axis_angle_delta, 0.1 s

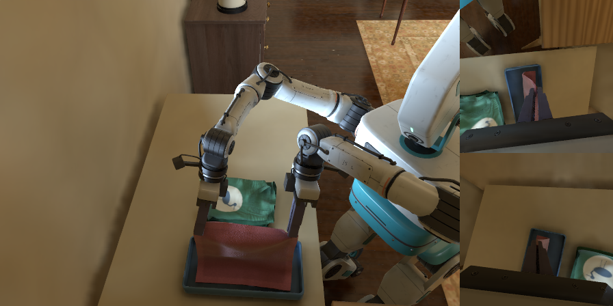R 629 -158 953, 37 15 -92, -45 -84 -31, 3. L 425 -27 965, 29 20 -94, 47 82 32, 8. Base. Camera 778 371 1790, -30 -63 -72, -88 48 -5

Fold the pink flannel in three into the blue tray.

right position: -0.5 -0.9 -1.3; rotation: -0.80 0.55 -0.23 2.2; gripper: 0.1
left position: -0.5 -0.9 -1.3; rotation: -0.82 0.57 0.00 2.1; gripper: 0.6
base: 0.0 0.0 0.0
